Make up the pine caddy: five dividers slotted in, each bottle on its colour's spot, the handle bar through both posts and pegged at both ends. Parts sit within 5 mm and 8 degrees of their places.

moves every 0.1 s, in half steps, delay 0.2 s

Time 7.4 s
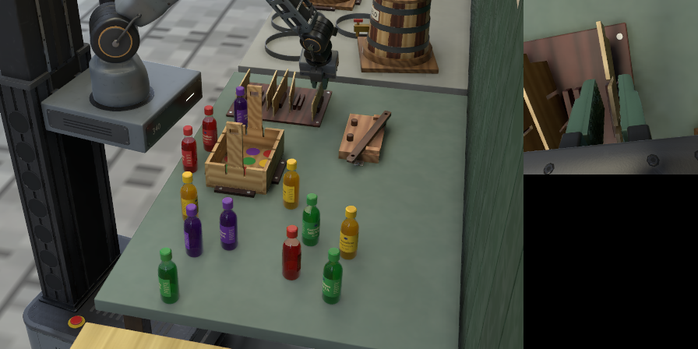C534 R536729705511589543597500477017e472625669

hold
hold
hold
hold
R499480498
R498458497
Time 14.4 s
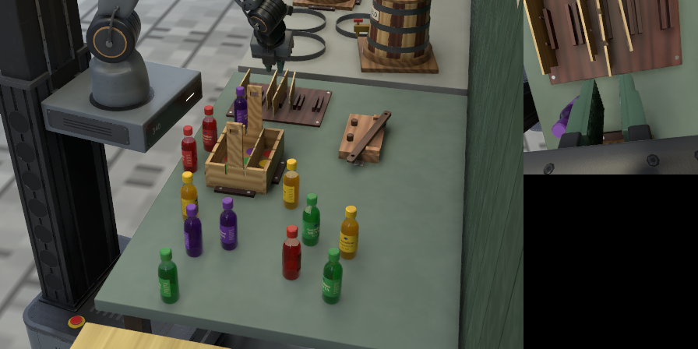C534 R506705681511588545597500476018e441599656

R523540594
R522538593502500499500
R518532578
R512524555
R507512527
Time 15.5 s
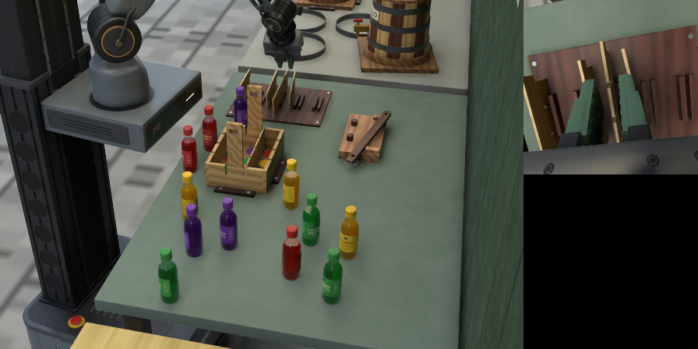C534 R513718713511588547597500476018e456610671

R497540495
R499522498
hold
hold
R500500500500498500482
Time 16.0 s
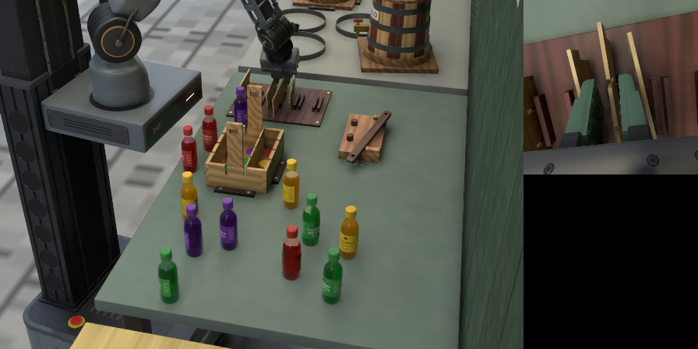C534 R511729711511588547597500476018e461615673

hold
hold
hold
hold
hold
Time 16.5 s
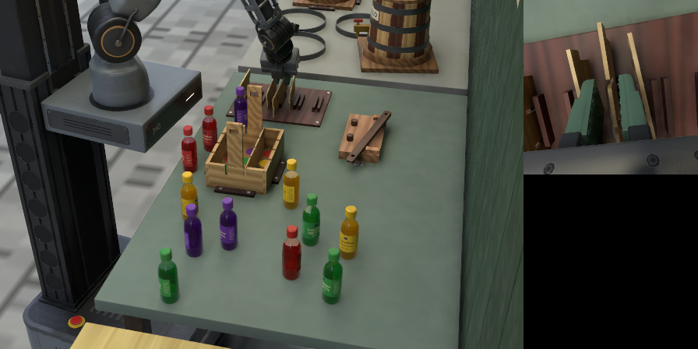C534 R511729711511588547597500477017e462615673

hold
hold
R500480500
R500462500
R500454500
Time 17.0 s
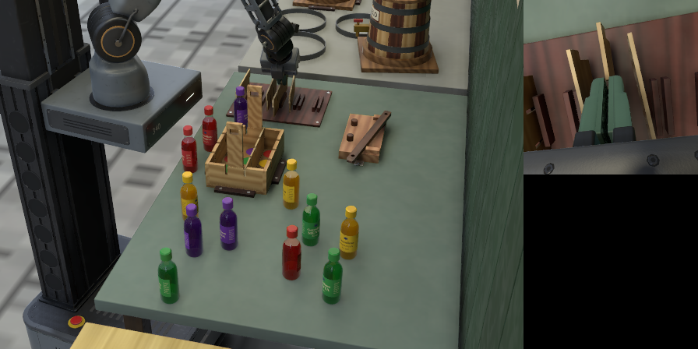C534 R511729711511588547597500477002e461615673

R499452498
R494448487
R488446472
R476450449502500499500
R461458427
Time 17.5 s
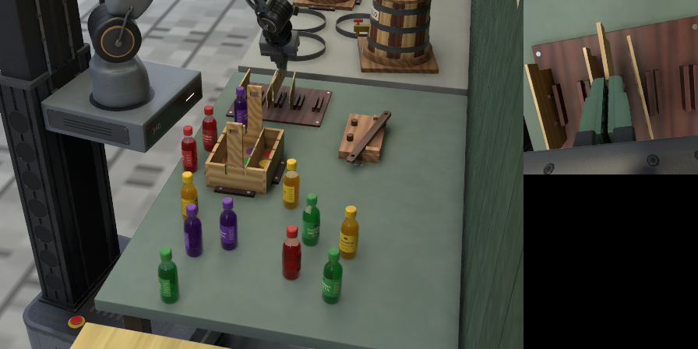C534 R510717710511588547597500477002e453608670

R453460416
R447462415501500502500
R445464416503500500500
R444468417
R445476416
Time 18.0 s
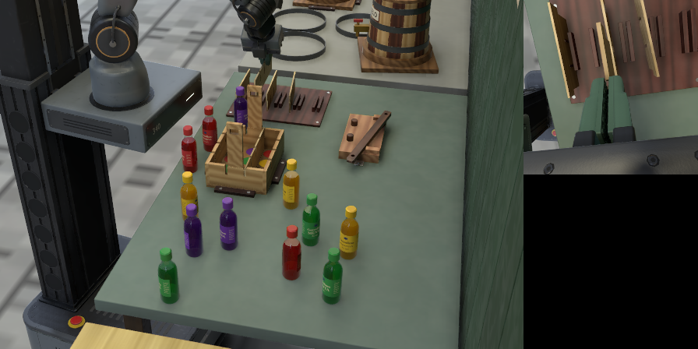C534 R498703688512587548597500477002e437598659

R447486412
R454496408501500502500
R460504403
R471516400
R481526401500500500500
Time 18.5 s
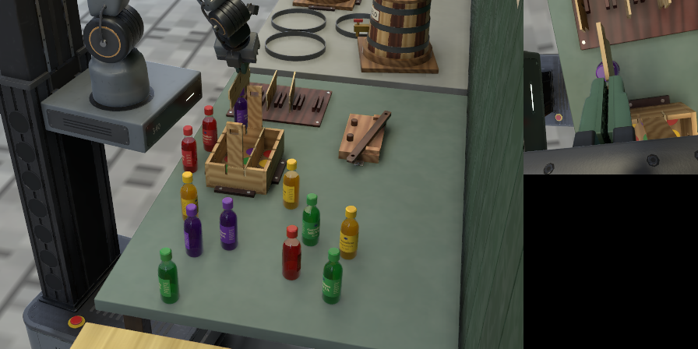C534 R484699663512586550597500477002e422594653

R495538403502498499500
R506546408
R513542425500500500500
R513530446
R508516470
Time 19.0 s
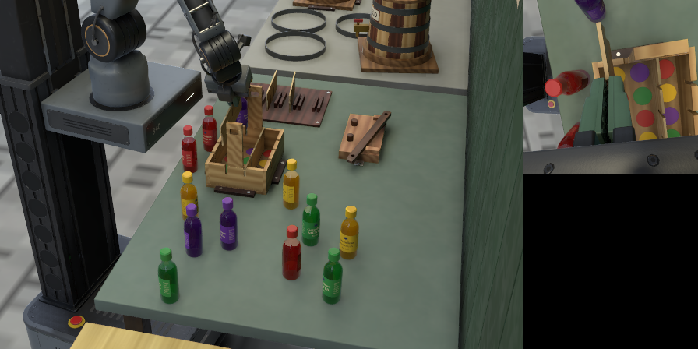C534 R481708637512585551597500477002e431597642

R503506490500500500500
hold
R500500500
R502502499
R506508498
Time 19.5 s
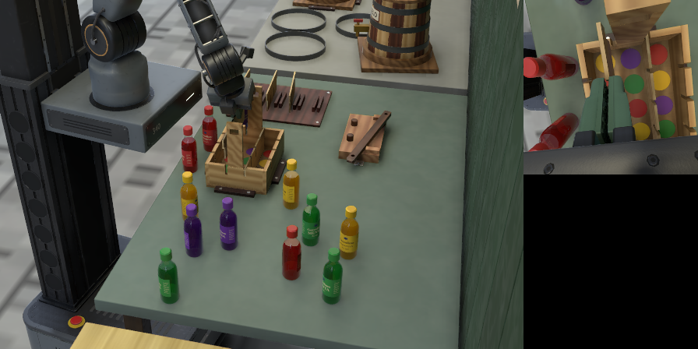C534 R483711632512585551597500477002e436600636

R509514499
R506520498
R502524499
R500532500
R500536500
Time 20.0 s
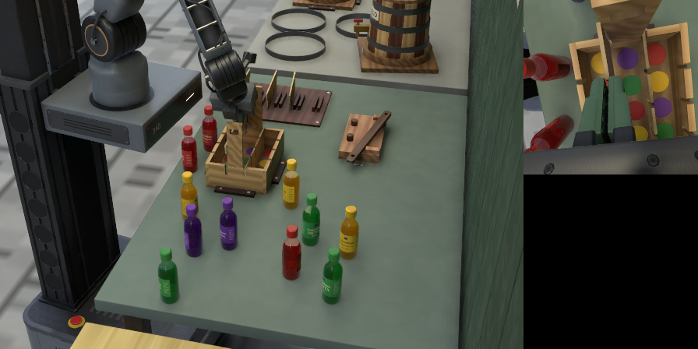C534 R484714631512585551597500477002e439602634

R500526497
R499512496498500501500
R499510498496500501500
R500516503493500500500
R501524504494500502500
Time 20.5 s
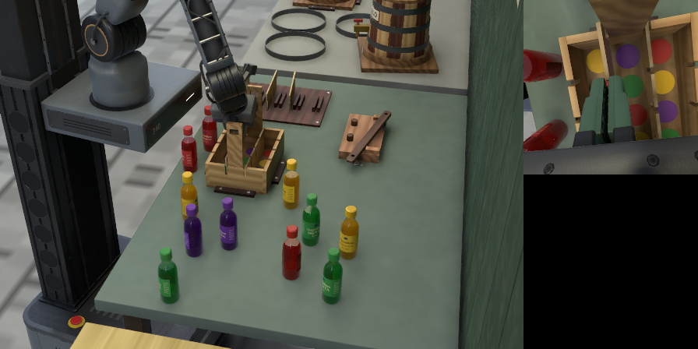C534 R484721631512586550597500477002e443605631

R501530504496500501500
R501542504494500502500
R502548506
R501538509
R501536509
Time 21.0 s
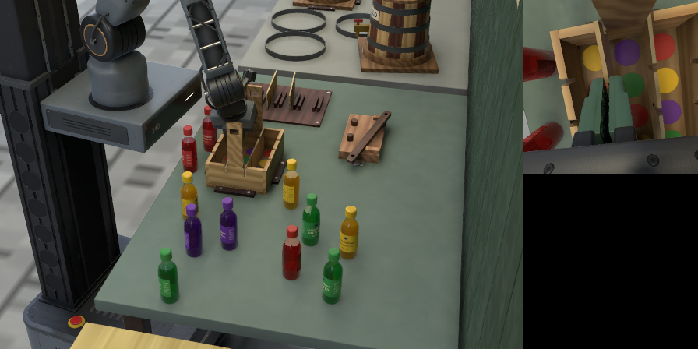C534 R484725630512586549597500477003e446607629

hold
R504502499500500500500
hold
R503502500
hold
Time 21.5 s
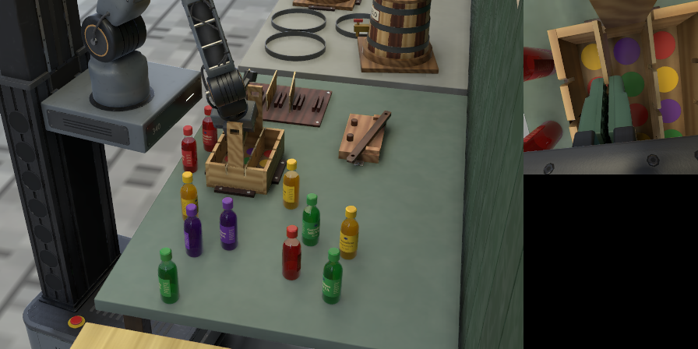C534 R484725630512587548597500476003e446607630

hold
R503490500
R503478500
R502464499
R502456499
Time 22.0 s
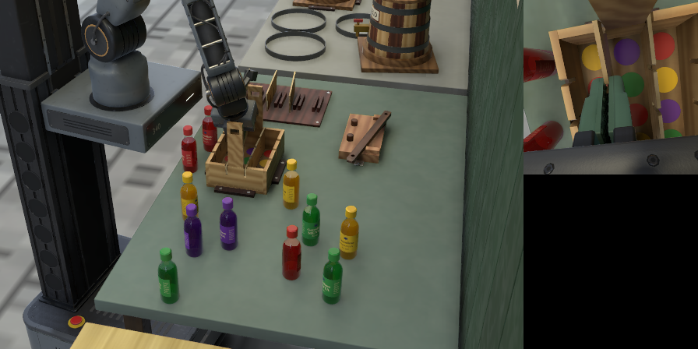C534 R484724630512587548597500476003e446607630

R502450499
R500446500
R496450501
R493458500
R494476502
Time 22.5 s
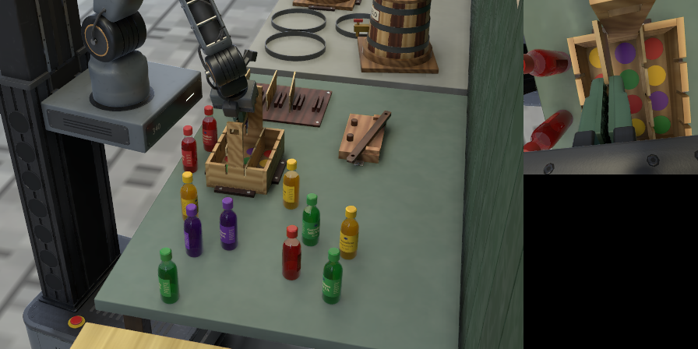C534 R484711630512587547597499477003e437601636

R498492501
hold
hold
R498472504496500501500
R496440508491500504500
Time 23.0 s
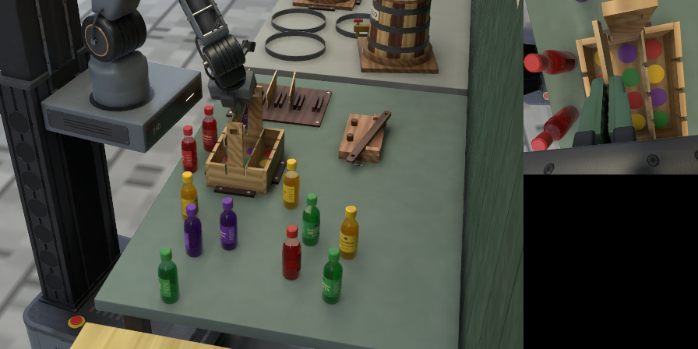C534 R483706630512587548597499477003e433599639

R495416513486498505500
R503408515488498504500
R516422513490500503500
R533448508492500503500
R560468504492500503500
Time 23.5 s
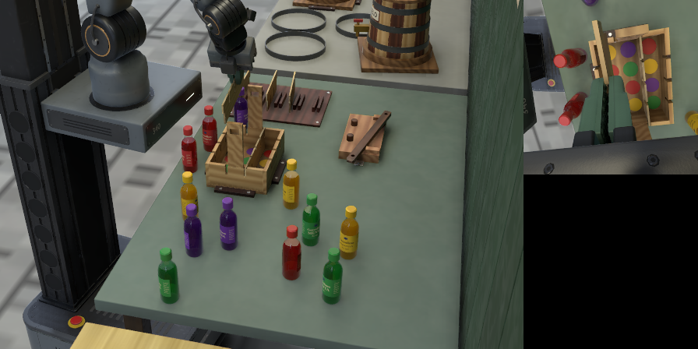C534 R483687633509592538597500477003e420594650

R580486505494500502500
R588506506494500502500
R585528506494500499500
R571556506
R556580507
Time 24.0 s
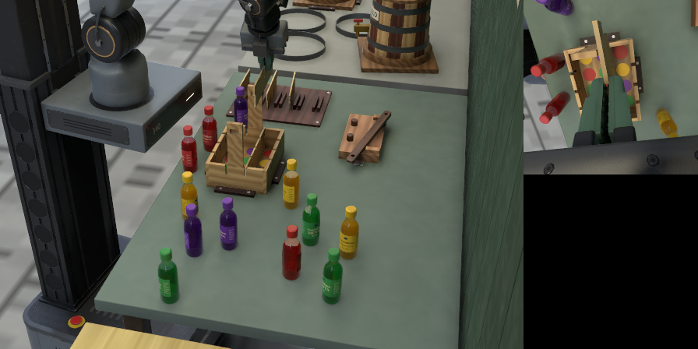C534 R502683635506595532597501477003e427596648

R551592506
R545594505
R538598505
R531600502
R521598502
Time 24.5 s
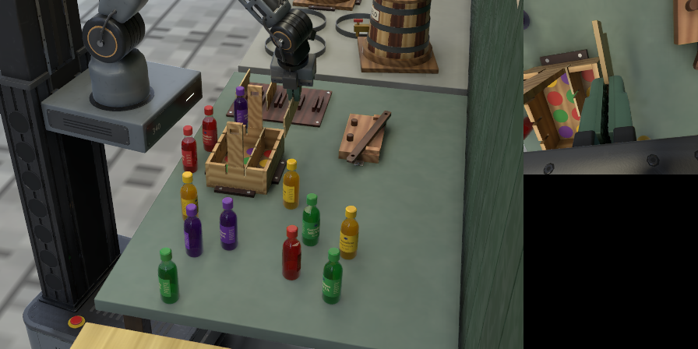C534 R517705637507595532597500477003e448605643

R513594501
R504572499
R502546499
R499532498498500501500
R500528500498500501513
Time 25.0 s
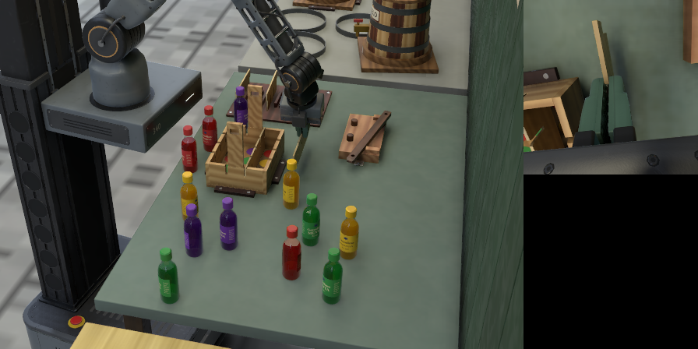C534 R522729638507594532597500477003e464617638

R500516500
hold
hold
hold
hold
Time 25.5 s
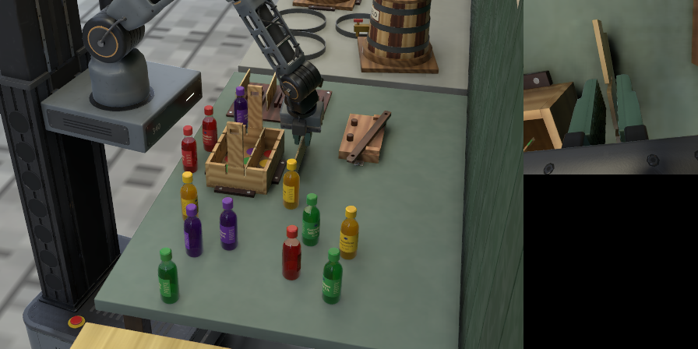C534 R522733637507595531597500477016e467621638

R500500500
hold
hold
hold
hold
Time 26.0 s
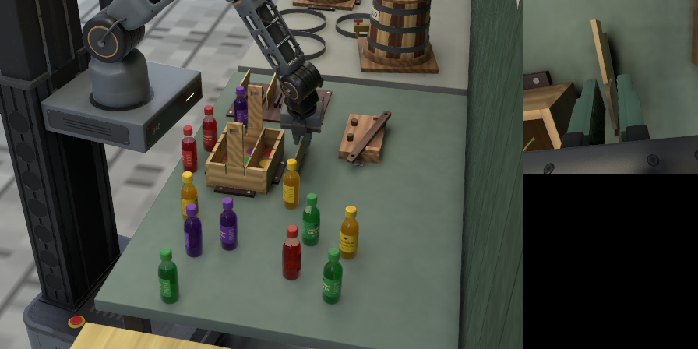C534 R522733637507595531597500477016e467621638

hold
hold
R500496500510500497500
R501490502521500495500
R500490500523500494500
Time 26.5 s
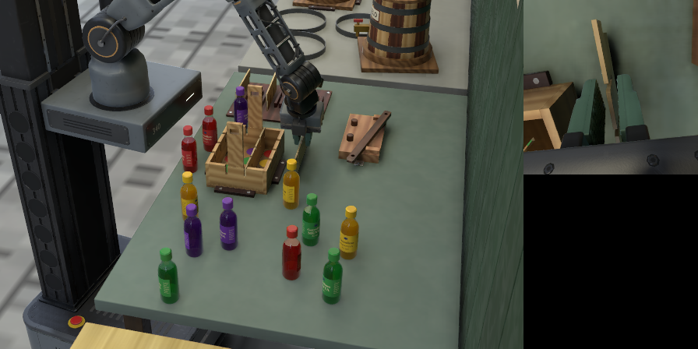C534 R522733638507594532597500477016e467621638

R501492502519500496500
R501494502513500498500
hold
hold
R500500500500500500484
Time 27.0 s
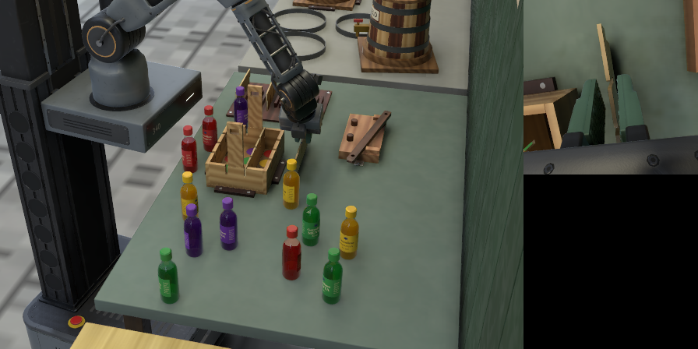C534 R522731638511587547597500478016e466622633

hold
hold
hold
hold
hold
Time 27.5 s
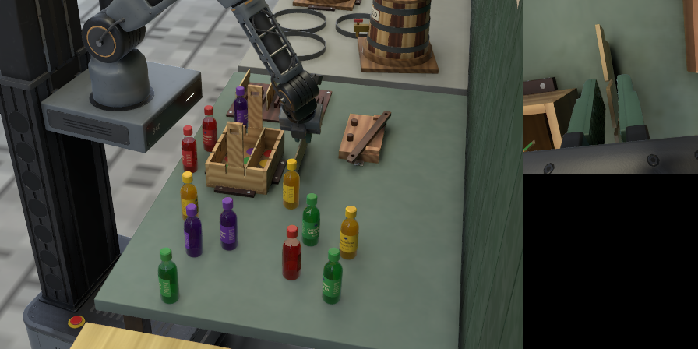C534 R522731638511587548597500478016e466622633

hold
hold
hold
hold
hold
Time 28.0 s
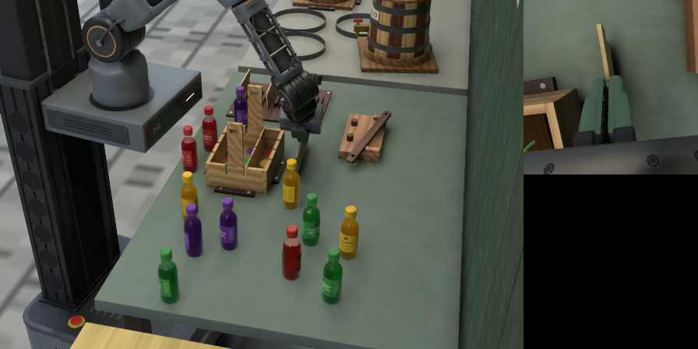C534 R522731638511587548597500478002e466622633

hold
R500484500
R498462501
R495434503
R493414507
R487406516
R480406524
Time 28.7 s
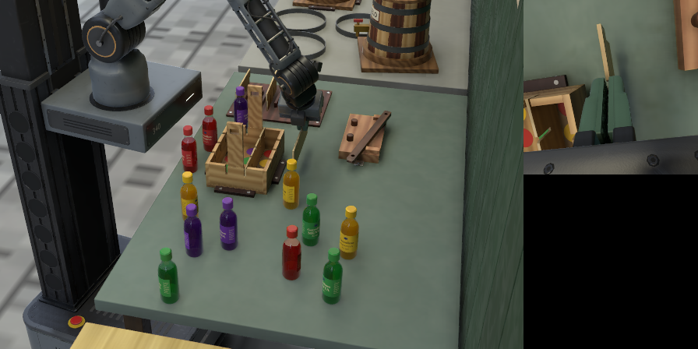C534 R521720638511587547597500477002e462617635

R472408530
R467410533503500500500
R463412534
R459414532
R454422528503500500500
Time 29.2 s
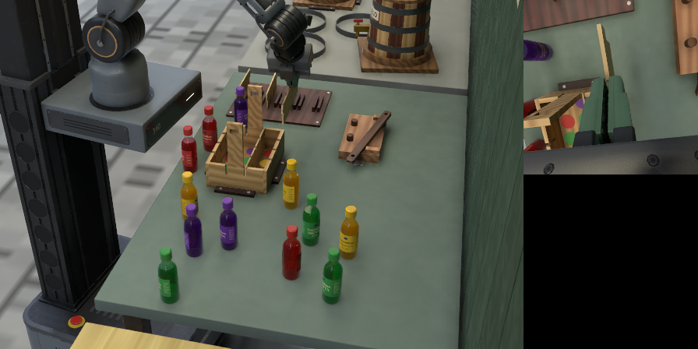C534 R514694646511587548597500477002e445603643

R445436519
R430460501
R417482480503500500500
R422496452
R434506431
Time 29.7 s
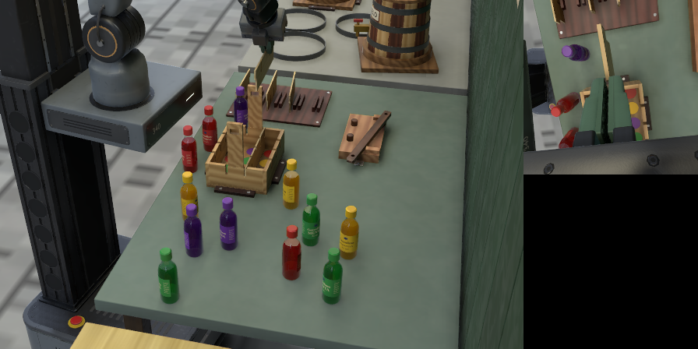C534 R498678650512586549597500477002e424595651

R453520430
R469538443502500499500
R483566463
R492590479
R497600490500500500500
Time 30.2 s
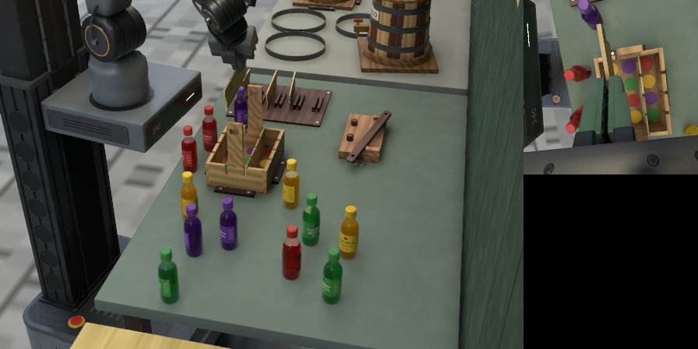C534 R484683634512585551597500477002e418594650

R498598494
R498578494500500500500
R498556497
R499530498
hold
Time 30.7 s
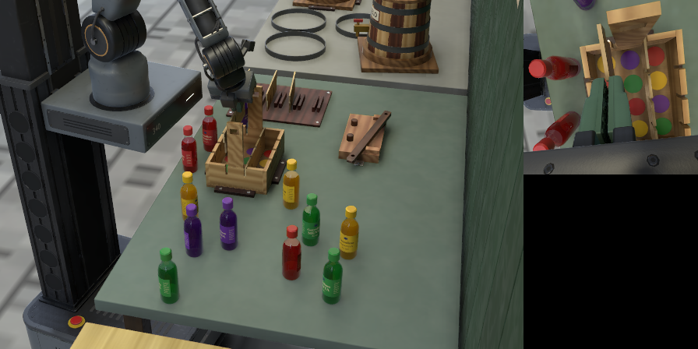C534 R483708632512585552597500477002e433599638

hold
hold
R504506499503500500500
R508514497
R508518497
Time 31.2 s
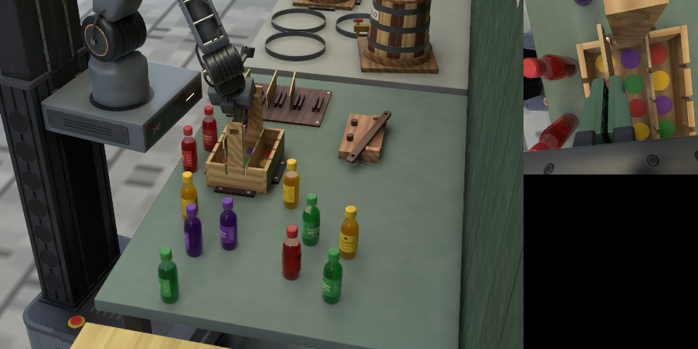C534 R483710632512585551597500477002e436600636

R502522499
R500532500
R500538500
R500526497
R499510496
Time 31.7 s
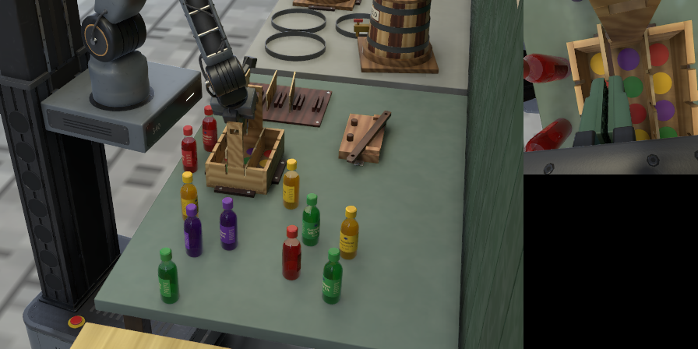C534 R484718631512584552597500477002e441603633

R498502497
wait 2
R499502498
hold
R499508498496500501500
R500516500491500501500
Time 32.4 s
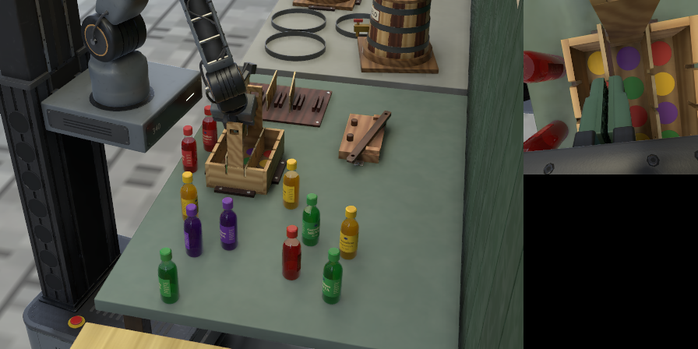C534 R484720631512584552597500477002e443605630

R501526502
R501532504496500501500
R501530502
R501526502
R500516500
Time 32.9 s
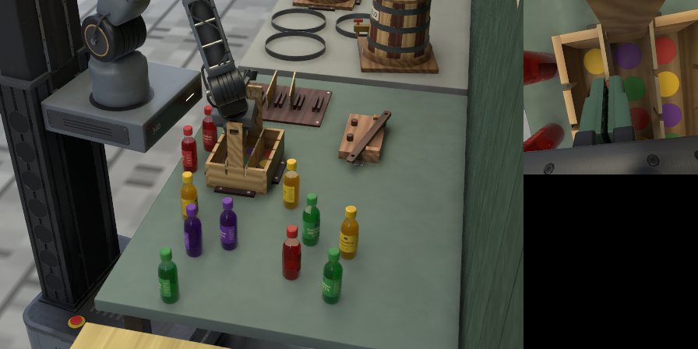C534 R484726631512587548597500477002e446607630

hold
hold
R500502500498500501513
hold
hold
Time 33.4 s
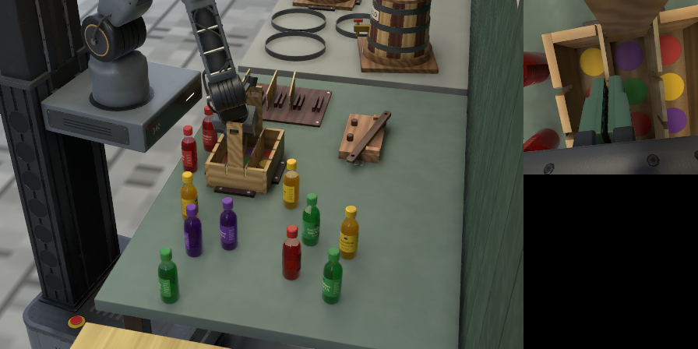C534 R484729632512587548597500477002e449609628

hold
R500500500500500500500
hold
hold
hold
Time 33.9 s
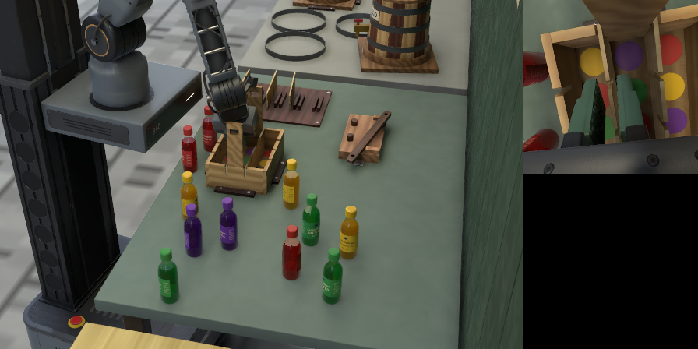C534 R484729632511587548597500477015e449609628

R500476500
R500450503
R499426508498500501500
R500410517497500502507
R500404527496500501500
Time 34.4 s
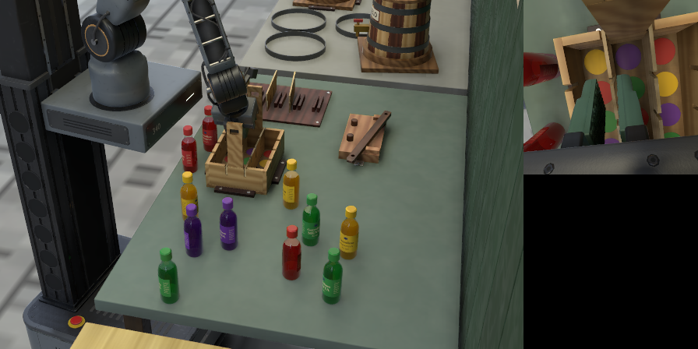C534 R484724632512587548597500477015e445606631

R498408536494498502500
R500426552494498502500
R501446568494498502500
R501474585494498502500
R501500595496500501500
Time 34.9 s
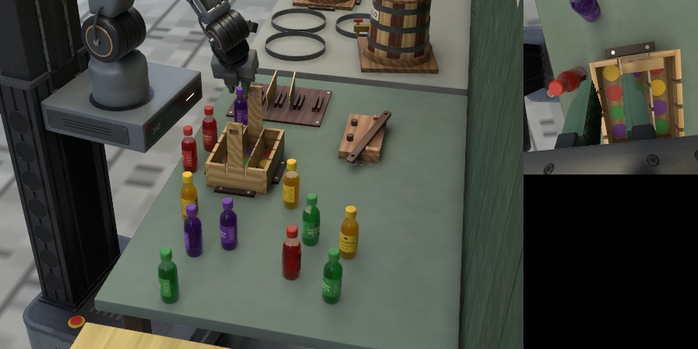C534 R484700641510590543597500477022e426595647

R501522598496500501500
R500536596494500502500
R500542593494500502500
R500542593496498501500
R500542593496498501500
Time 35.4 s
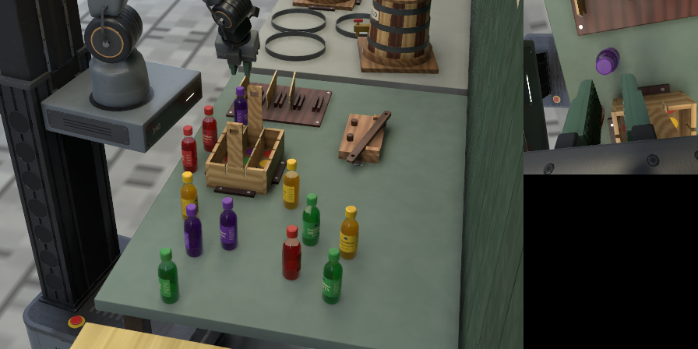C534 R484702669508593536598500478022e421594655

R500542593494500502500
R500542593494500502500
R500542590496498501500
R502536575497498500500
R502526555497500500500
